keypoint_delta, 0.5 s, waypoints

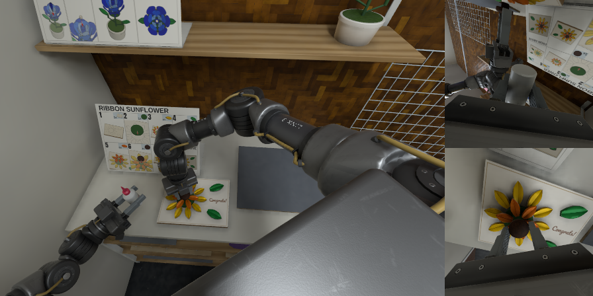R -146 707 341, 0 100 0, 90 0 44, 40. L -279 604 290, 66 -14 74, -75 0 66, 36. Base. Head -29 51. Camera 775, 0 78 63, 100 0 0

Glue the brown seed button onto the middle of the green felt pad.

R498520502509500504493500496 L500500500507500494493500507 B500500500 E501500
